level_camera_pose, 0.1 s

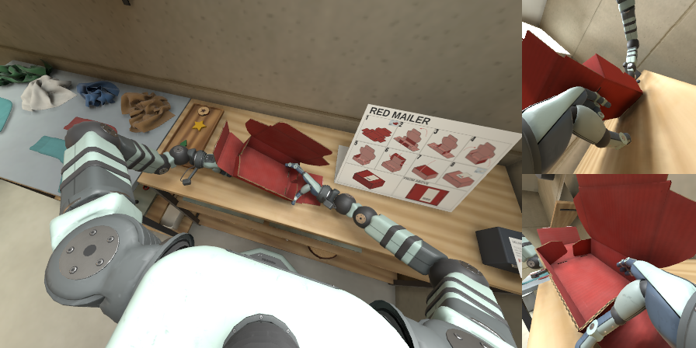R 94 625 290, -94 33 -4, -13 -25 96, 81, tips 13 -30 90, 17 109 90, 3 109 92, -10 110 89. L -98 623 335, 68 73 -9, -72 68 9, 38, tips 13 -5 104, 12 -75 106, 5 -37 62, -8 -34 55. Base. Head 18 62. Camera 1461, 0 88 47, 100 0 0
R524656323406533496487475596081t500500500i500500500m500500500r500500500 L476656334568573491428568509038t500500500i500500500m500500500r500500500 B500500500 E500500

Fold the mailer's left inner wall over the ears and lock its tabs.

R524653321406532496487475596081 Li500501500m500500501r500501500
